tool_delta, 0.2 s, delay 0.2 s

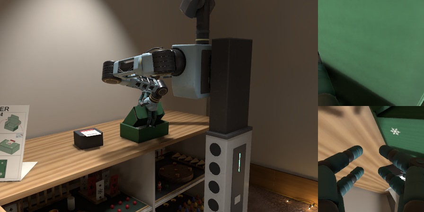R -98 320 1711, -32 88 -34, 38 -21 -90, 22, tips 18 -19 131, 19 19 131, -19 19 131, -19 -19 131. L -87 354 1576, -43 81 40, -58 -59 56, 112, tips 19 66 131, 19 -67 131, -19 -66 131, -19 66 131. Base. Camera 1230, 0 18 98, 100 0 0

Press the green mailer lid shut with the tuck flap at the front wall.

R495540484502505467501t500499500i500500499m500500500r500500500 L505494498499500500500i500501501m500501501r500501500 B500500500
